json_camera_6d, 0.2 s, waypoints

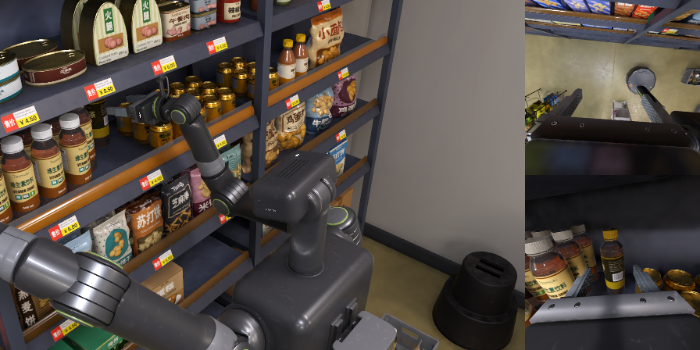R -385 -191 1531, -90 -11 43, 43 -47 77, 76. L -520 215 899, -4 84 54, 61 -41 68, 110. Camera 2298, 4 -84 -54
{"right": {"position": [-0.385, -0.191, 1.531], "rotation": [-0.112, -0.876, -0.469, 0.429, -0.468, 0.773], "gripper": 0.076}, "left": {"position": [-0.520, 0.215, 0.899], "rotation": [-0.792, -0.354, 0.497, 0.609, -0.407, 0.681], "gripper": 0.110}}

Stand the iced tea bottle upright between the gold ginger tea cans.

{"right": {"position": [-0.416, -0.195, 1.546], "rotation": [-0.123, -0.875, -0.469, 0.429, -0.473, 0.770], "gripper": 0.076}, "left": {"position": [-0.520, 0.215, 0.900], "rotation": [-0.792, -0.355, 0.497, 0.609, -0.406, 0.681], "gripper": 0.110}}
